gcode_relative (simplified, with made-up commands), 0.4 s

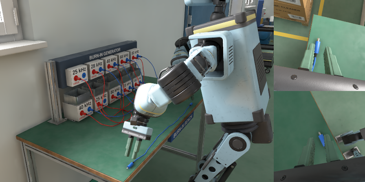R 224 -164 51, -13 -48 -86, -97 25 1, 21. L 218 529 50, 0 50 -87, 100 -1 -1, 21. Base. Camera -229 1217 624, 49 -80 -35, -85 -52 0

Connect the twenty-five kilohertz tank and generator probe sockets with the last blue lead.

T1 G91 G1 X-4.4 Y1.3 Z-16.5 A-0.1 B-0.1 C11.2 S21.0
T2 G91 G1 X-1.9 Y4.6 Z-15.2
